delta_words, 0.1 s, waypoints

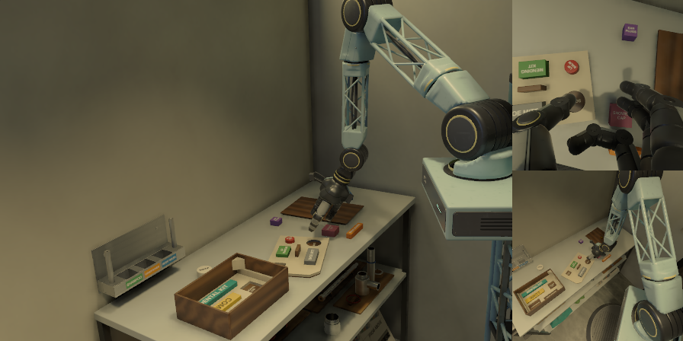R 169 761 1730, -43 88 21, 41 -2 91, 72, tips 0 -51 176, 30 46 178, 0 45 178, -30 -25 119. Camera 838, -2 31 95, 100 6 0

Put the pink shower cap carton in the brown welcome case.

R right 32 down 3 away 29 tipaway 0t500500500i500500500m500500501r500500501
